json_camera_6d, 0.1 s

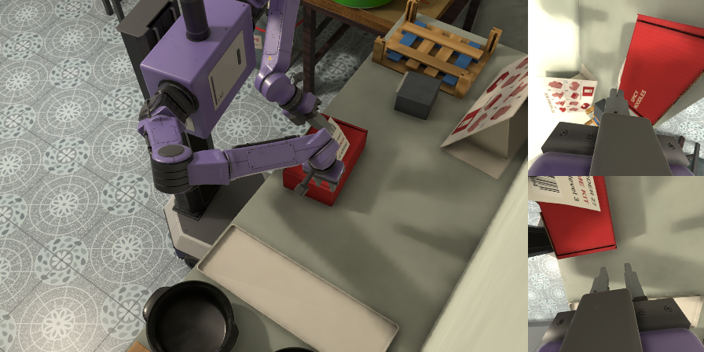R 166 18 1439, 18 40 90, 87 35 -34, 30. L 171 -135 1512, 71 50 49, -62 12 78, 0. Base. Camera 1387, -6 -55 -83
{"right": {"position": [0.166, 0.018, 1.439], "rotation": [0.451, -0.846, 0.285, 0.874, 0.352, -0.336], "gripper": 0.030}, "left": {"position": [0.171, -0.135, 1.512], "rotation": [-0.336, 0.856, -0.392, -0.615, 0.116, 0.780], "gripper": 0.000}, "base": [0.000, 0.000, 0.000]}

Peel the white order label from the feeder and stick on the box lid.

{"right": {"position": [0.166, 0.018, 1.439], "rotation": [0.451, -0.846, 0.285, 0.874, 0.352, -0.336], "gripper": 0.030}, "left": {"position": [0.163, -0.126, 1.507], "rotation": [-0.354, 0.850, -0.391, -0.615, 0.103, 0.782], "gripper": 0.000}, "base": [0.000, 0.000, 0.000]}
